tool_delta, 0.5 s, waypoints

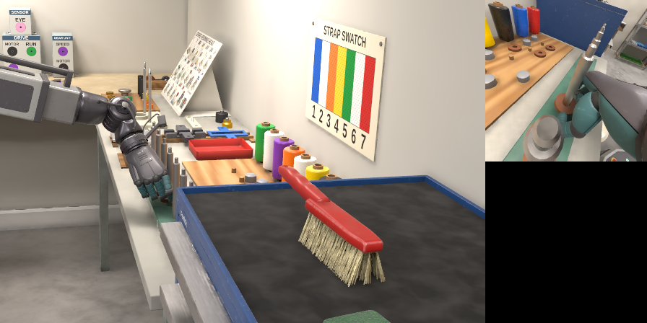R -147 558 1545, 37 92 13, 35 0 -94, 18, tips 17 21 105, 17 75 105, 7 33 75, -8 29 68, -17 31 61. Base. Camera 589, 1 28 96, 100 -4 0

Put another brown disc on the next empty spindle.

R495500512500500500485t500503500i500497499m500500500r500500499l501500501 B500500500
